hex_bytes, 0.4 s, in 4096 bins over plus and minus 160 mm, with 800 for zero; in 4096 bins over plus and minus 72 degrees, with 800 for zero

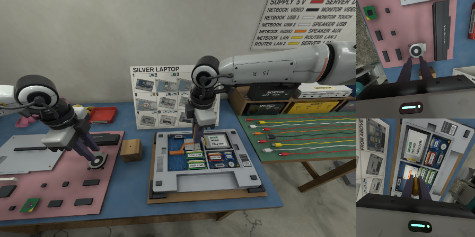R 69 400 298, 0 100 0, 18 0 -98, 17. L -307 419 243, 0 100 0, -5 0 100, 26. Base. Head 0 45. Camera 1332, 0 71 71, 100 0 0

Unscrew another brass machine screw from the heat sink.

7FB8108048057FED9BFFF800800800800800800CCD800800800800800
